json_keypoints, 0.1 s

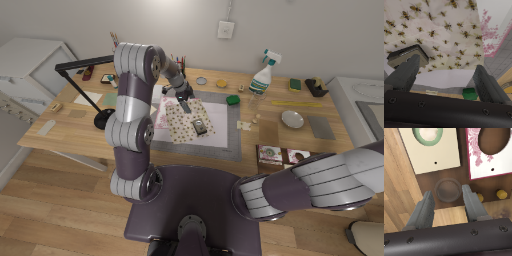R 214 -570 39, -1 0 -100, 100 -2 -1, 50. L 500 79 92, 1 -35 -94, 100 -6 3, 94. Base. Camera 8 7 689, 49 6 -87, 13 -99 0
{"right": {"points": [214.4, -569.7, 158.5, 178.9, -568.9, 38.7, 248.6, -570.5, 38.3]}, "left": {"points": [498.9, 121.5, 203.9, 556.4, 75.5, 93.3, 442.7, 82.7, 89.9]}, "base": [0.0, 0.0, 0.000]}

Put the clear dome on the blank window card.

{"right": {"points": [214.8, -569.6, 148.2, 179.6, -568.8, 28.4, 249.2, -570.3, 28.1]}, "left": {"points": [498.6, 121.4, 204.0, 556.2, 75.4, 93.4, 442.5, 82.5, 90.0]}}
